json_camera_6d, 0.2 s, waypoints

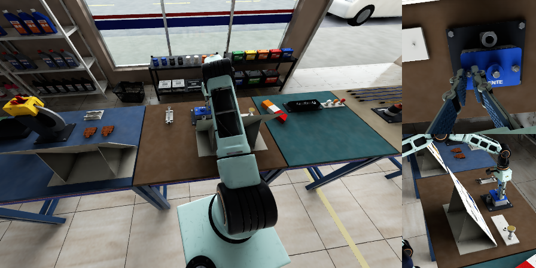R 56 -184 961, 0 61 79, -96 21 -17, 12. Camera 726, 0 -61 -79
{"arm": {"position": [0.056, -0.184, 0.961], "rotation": [0.274, 0.759, -0.591, -0.962, 0.215, -0.170], "gripper": 0.012}}

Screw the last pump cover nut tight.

{"arm": {"position": [0.055, -0.183, 0.963], "rotation": [0.266, 0.761, -0.592, -0.964, 0.208, -0.165], "gripper": 0.000}}
